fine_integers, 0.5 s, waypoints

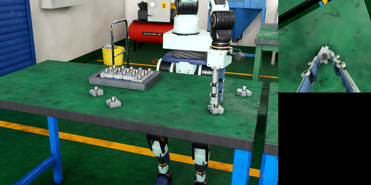R 589 271 57, 1 0 -100, 98 -19 0, 35. Base. Camera 1763 445 480, -87 -36 -33, -38 92 0
58900,27108,5701,24198,20006,81,3531,0,0,0

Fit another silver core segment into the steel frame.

58932,27126,3579,24139,20075,110,2796,-16,-66,0
